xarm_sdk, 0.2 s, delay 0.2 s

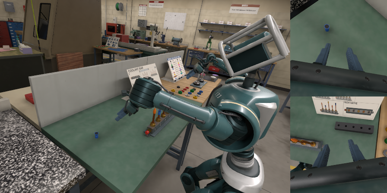R 400 -404 264, 58 21 -79, 35 -94 1, 50. L 558 209 118, 56 34 -76, 52 -86 0, 43. Base. Camera 75 765 586, 46 -78 -42, -83 -54 10
right.set_servo_cartesian([399.5, -404.0, 264.2, 179.3, -37.8, 21.0])
right.set_gripper_position(384)
left.set_servo_cartesian([557.6, 208.9, 118.3, 180.0, -40.9, 31.2])
left.set_gripper_position(330)
base.move(0.0, 0.0, 0.0)

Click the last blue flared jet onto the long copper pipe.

right.set_servo_cartesian([399.7, -404.1, 264.3, 179.3, -37.8, 21.0])
left.set_servo_cartesian([594.5, 286.1, 78.1, 180.6, -40.5, 37.8])
base.move(-0.1, -0.1, 0.0)
